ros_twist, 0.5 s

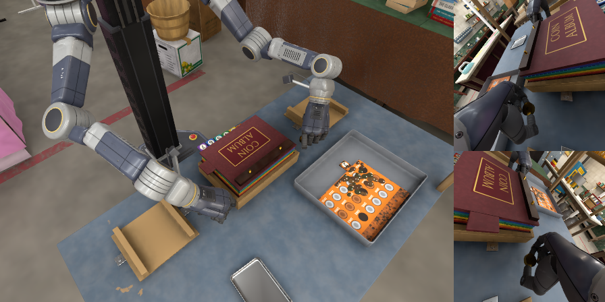R 643 -199 29, 1 0 -100, 57 82 1, 10, tips 17 29 106, 18 64 107, 6 44 66, -10 41 58, -21 40 53. L 644 169 28, 0 0 -100, -57 82 0, 10, tips 17 -29 106, 18 -65 108, 6 -43 65, -10 -41 58, -21 -40 53. Base. Camera 928 -392 727, -48 40 -79, 66 75 -2

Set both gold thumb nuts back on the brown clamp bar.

right_twist: {linear: {x: 0.000, y: 0.074, z: 0.176}, angular: {x: 0.00, y: 0.00, z: 0.00}}
right_gripper: {position: 0.000}
right_thumb: {thumb_x: 0.000, thumb_y: 0.000, thumb_z: 0.000}
right_index: {index_x: 0.000, index_y: 0.000, index_z: 0.000}
right_middle: {middle_x: 0.000, middle_y: 0.002, middle_z: -0.006}
right_ring: {ring_x: 0.000, ring_y: 0.002, ring_z: -0.004}
right_little: {little_x: -0.001, little_y: 0.004, little_z: -0.004}
left_twist: {linear: {x: -0.001, y: -0.071, z: 0.175}, angular: {x: 0.00, y: 0.00, z: 0.00}}
left_gripper: {position: 0.000}
left_thumb: {thumb_x: 0.000, thumb_y: 0.000, thumb_z: 0.000}
left_index: {index_x: 0.000, index_y: 0.000, index_z: 0.000}
left_middle: {middle_x: 0.000, middle_y: -0.002, middle_z: -0.003}
left_ring: {ring_x: -0.001, ring_y: -0.005, ring_z: -0.004}
left_little: {little_x: -0.001, little_y: -0.002, little_z: -0.004}
cmd_vel: {linear: {x: 0.000, y: 0.000}, angular: {z: 0.000}}
